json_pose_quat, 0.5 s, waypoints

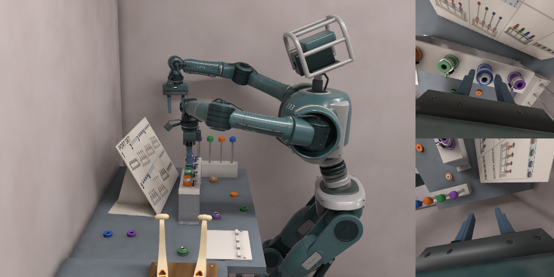R 607 -243 1048, -2 0 -100, 99 14 -1, 45. L 496 28 925, 0 -1 -100, 18 -98 1, 44. Base. Camera 189 1678 1525, 14 -95 -29, -99 -15 2
{"right": {"position": [0.607, -0.243, 1.048], "rotation": [0.007, -0.656, -0.754, 0.003], "gripper": 0.045}, "left": {"position": [0.496, 0.028, 0.925], "rotation": [0.003, 0.996, 0.089, 0.000], "gripper": 0.044}, "base": [0.000, 0.000, 0.000]}

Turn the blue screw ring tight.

{"right": {"rotation": [0.003, -0.656, -0.754, 0.007]}, "left": {"position": [0.497, 0.028, 0.926], "rotation": [0.004, 0.891, 0.453, -0.001], "gripper": 0.026}, "base": [-0.001, 0.000, 0.000]}
